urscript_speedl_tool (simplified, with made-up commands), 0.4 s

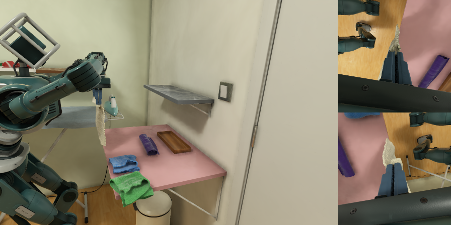R -337 216 935, 0 100 0, -91 0 -41, 2. L -424 218 1127, 0 100 0, 92 0 40, 3. Base. Camera 490, 2 26 97, 100 -7 0

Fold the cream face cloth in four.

right: speedl(in_tool([0.000, 0.015, 0.035, -0.02, 0.00, 0.00]), a=5)
right: rq_move(253)
left: speedl(in_tool([0.000, -0.012, 0.033, 0.02, 0.00, 0.00]), a=5)
left: rq_move(253)
set_base([0.000, 0.000, 0.000])
